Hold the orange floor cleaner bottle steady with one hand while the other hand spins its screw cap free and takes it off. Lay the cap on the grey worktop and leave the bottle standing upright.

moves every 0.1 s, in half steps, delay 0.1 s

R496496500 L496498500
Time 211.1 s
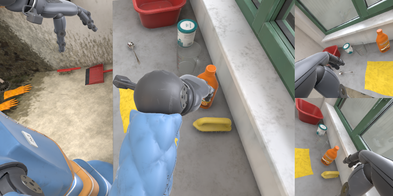C557 R512607312500600500563500578096t517487622i529606624m506607625r482607621e476576220 L438599371500600500437500422096t517513622i529394623m506393625r482393621e357568394

Rt500499499i500502499
Rt500492497i501509496m500505498r500502499
R496498498t500484492i502519489m500514492r499510495
Rt500480488i503522485m500516489r499514491
Rt500484488m500515488r498520485
Ri501510491m500512490
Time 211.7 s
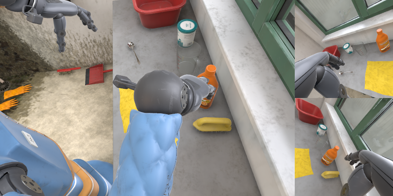C557 R512607312500600500563500578096t517472615i531622616m506619618r481615617e476576220 L438599371500600500437500422096t517513622i529394623m506393625r482393621e357568394

Rt500496495i500504495
Rr500504497
hold
Rr500501499e492486503
Re478466502
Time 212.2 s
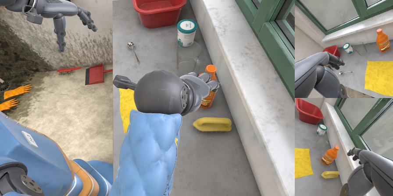C557 R512607312500600500563500578096t517464607i532630607m506631608r480631604e476576220 L438599371500600500437500422096t517513622i529394623m506393625r482393621e357568394

R496496500e469454506
Re466452509
Re464452513
Re463452514
Re463452519
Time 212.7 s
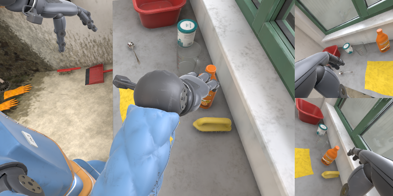C557 R512607312500600500563500578096t517464607i532630606m506631608r479631604e468565221 L438599372500600500437500422096t517513622i529394623m506393625r482393621e357568394

R497498501t500503502i500496503m500497503r500497503e470462518 L498500499
R505508507510500503500t500505504i499494505m500495504r501495505 L503510499500508500500
R515524515519498508500t500504505m500495505r501495505 L510522498500516500500
R526540523530498511500t500504505i499495504m500495504r501494505 L517536498500524500500
R534550529540500514500t500504504i499495504m500495504r501494504 L523548499500530500500
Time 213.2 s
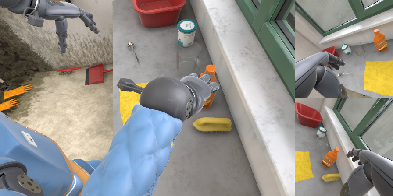C557 R514609314497600507563497578096t517468611i531625611m506626612r480627608e465561222 L439602371500600500433500426096t517513622i529394623m506393625r482393621e357569395

R539564537551504518500t500509505m500497501 L523552499501534498500
R542574540562506519500t500500501i500499501m500498501 L523554499499534497500
R539580541568510518500t500504502i500497501m500498501e554642474 L523554499498534499500
R533576540565512514500t499513506i500491504m500494502e541640486 L523552499500534500500
R518558530549512510500t500499499i500501500m500501500e525604495 L516538499500526500500
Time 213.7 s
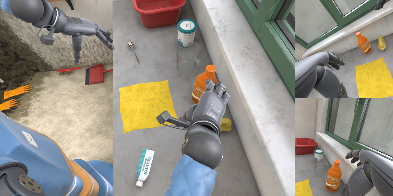C557 R525627326483582554568470567096t517474616i531620614m506621615r481621612e480591215 L447616371500600500413500450096t517513622i529394623m506393625r482393621e359581401

R509538518533512506500t500504501i500498501m500499500 L509524500500516500500
R503528515525512504500t501495497i500500501m500498503r500496503 L504516500501512498500
R505528512525512504500t500494497i500502499m500501500r500501500 L504516500499512497500
R507530508525512504500r500501499 L507518499498512499500
R506542519531518505500 L507520499500512500500e505514503
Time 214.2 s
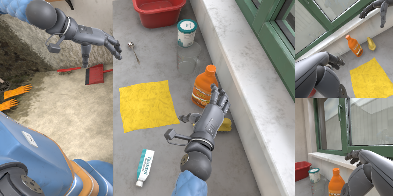C557 R529639333486558580577455546096t517477617i530617617m506619617r481619614e485611215 L451624371500600500406500467096t517513622i529394623m506393625r482393621e361588404

R506562535541528508500 L508520497500514500500e506506501
R499590558555542511500 L505510498501526498500
R487630586568556520500 L498514499500550500500
R478640615576570524500 L499500502500570500500
R470660634577584534500 L498498504500576500500
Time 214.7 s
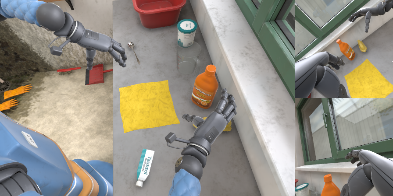C557 R536644335501540591584450521096t516472615i531620615m506621616r481621612e489605223 L453629370500600500400500491096t517513622i529394623m506393625r482393621e361593406

R461668638573594538500 L496498503500578500500
R455650628565600536500 L496498500500580500500
R454608614554606535500 L497492496500580500500
R462572589539608537500 L495494497501580498500
R479554570525612543500 L493494492501568498500
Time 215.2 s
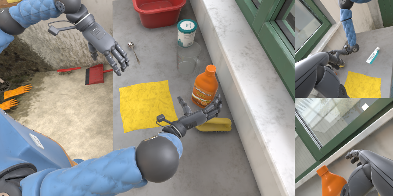C557 R535668359528506596593475474096t516472615i531620615m506621616r481621612e493606287 L454629372500600499425500566096t517513622i529394623m506393625r482393621e369609404

R482564568520620547500 L496500491501538498500e514472482
R477572578520626549500
R474566579516630542500
L495500504
hold
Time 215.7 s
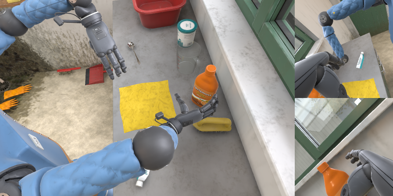C557 R535669360526506596595482476096t516472615i531620615m506621616r481621612e493606287 L454629371501600500443501582096t517513622i529394623m506393625r482393621e371605402

hold
hold
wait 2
R496496500500500500500
hold
hold
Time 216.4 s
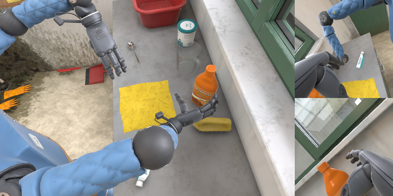C557 R535669360526507596595482476096t516472615i531620615m506621616r481621612e493606287 L454629371501600500443501582096t517513622i529394623m506393625r482393621e371606402

R498496499
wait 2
R498494495498500499500
R504488488496500498500
R508480480495500497500
R512474468493500496500
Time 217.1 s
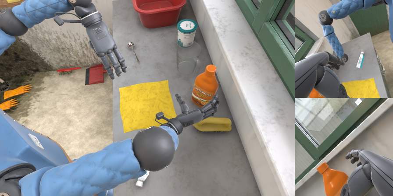C557 R535668359526508596595481476096t516472615i531620615m506621616r481621612e494605286 L454629371501600500443501582096t517513622i529394623m506393625r482393621e371606402

R515470458489500494500
R515466449487500495500
R515466442486500497500
R510468433488500498500
R504472428487500500500e494464429
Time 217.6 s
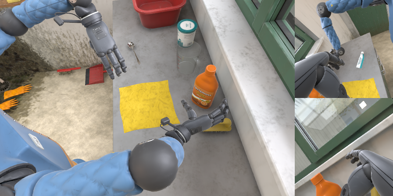C557 R540661347526517595594476478096t516472615i531620615m506621616r481621612e493595274 L454629371501600500443501582096t517513622i529394623m506393625r482393621e371606402

R498476427486500501500e492468421
R488482428489500503500e488474419
R477490432490498506500e486482420
R468496440491496509500e484490419
R458500451493494510500e482498423
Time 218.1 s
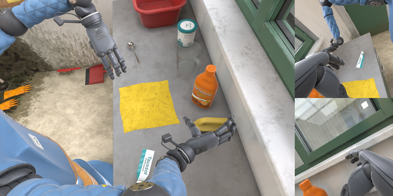C557 R539657327525528593595476481096t516472615i531620615m506621616r481621612e490587252 L453629371501600500443501582096t517513622i529394623m506393625r482393621e371606402

R451506460497494510500e484506428
R446508469499492511500e485514433
R445508480499490511500e486516441
R445506489500488509500e489520449
R448504495503488508500e491522457
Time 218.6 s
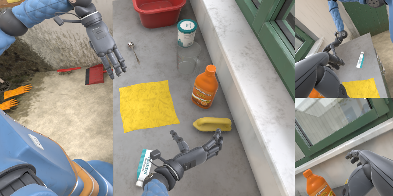C557 R526659317516534593598485489096t516472615i531620615m506621616r481621612e486588232 L453629371501600500443501582096t517513622i529394623m506393625r482393621e371606402

R453502500503490506500e493520467
R461500502502492505500e495518475
R470498502501494503500e496514482
R481496501502496501500
hold
